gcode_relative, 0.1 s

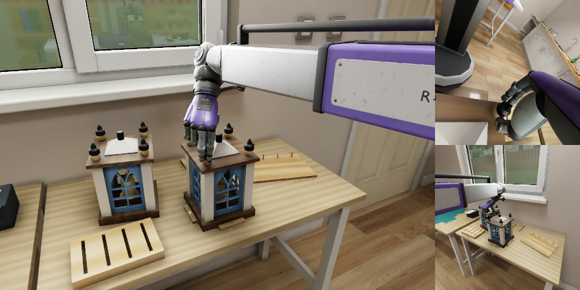R 652 180 230, 3 6 -100, -89 46 0, 31, tips 15 25 122, 24 70 123, 6 71 123, -9 31 79, -18 32 70. Base. Camera 84 392 550, 82 -35 -44, -39 -92 1

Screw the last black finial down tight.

G4 P0
